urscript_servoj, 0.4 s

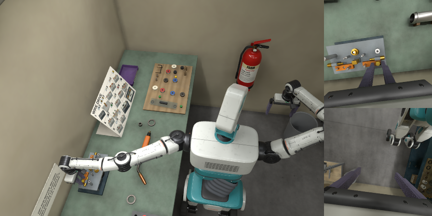R joints -16 128 24 112 -55 81 -147, 382 -335 219, 0 0 -100, 0 100 0, 128. L joints 80 128 -91 32 101 -90 -6, -178 793 108, 0 0 -100, -100 -1 0, 28. Torso joints 308. Base. Camera -609 112 1600, 55 16 -82, 18 -98 -7
servoj([-0.2815, 2.2261, 0.4247, 1.9559, -0.9608, 1.4063, -2.5735]) # right
rq_move(0) # right
servoj([1.4023, 2.2395, -1.5955, 0.5564, 1.7567, -1.5740, -0.1002]) # left
rq_move(200) # left
set_torso([0.308])
set_base([0.000, 0.000, 0.0000])

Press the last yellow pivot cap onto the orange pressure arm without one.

servoj([1.3164, 2.2293, -1.5121, 0.5141, 1.7698, -1.6322, -0.1205]) # left
